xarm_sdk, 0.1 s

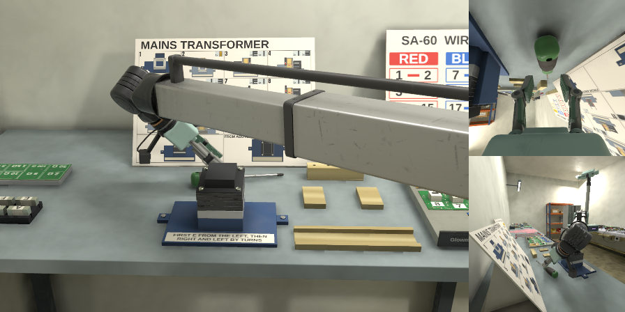R 665 -680 56, -65 -19 -74, 28 -96 0, 50. Base. Camera 566 285 505, 6 -91 -41, -100 -6 -2
arm.set_servo_cartesian([664.8, -679.7, 55.5, 180.0, 42.7, 16.0])
arm.set_gripper_position(439)
base.move(0.0, 0.0, 0.0)

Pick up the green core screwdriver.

arm.set_servo_cartesian([665.6, -681.7, 39.1, 180.1, 46.2, 15.3])
base.move(0.1, 0.0, 0.0)
